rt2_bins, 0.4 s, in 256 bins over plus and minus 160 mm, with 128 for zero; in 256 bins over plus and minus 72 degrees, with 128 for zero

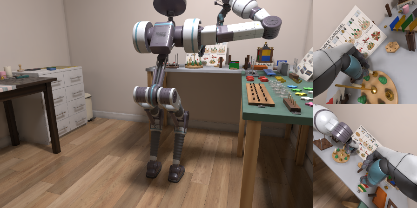R 500 -345 1148, 0 0 -100, 96 30 0, 30, tips 21 33 153, 34 83 155, 9 83 154. L 713 -150 922, 11 12 -99, -95 29 -7, 1, tips 21 -45 153, 34 -65 155, 8 -67 154. Base. Camera -1533 -490 1032, 91 33 -26, 33 -94 -2

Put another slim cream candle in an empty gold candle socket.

0 128 128 128 128 128 128 191 128 128 128 128 128 128 128 128 128 128 128 127 128 128 128 255 127 127 128 128 128 128 128 128 128 128 128 128
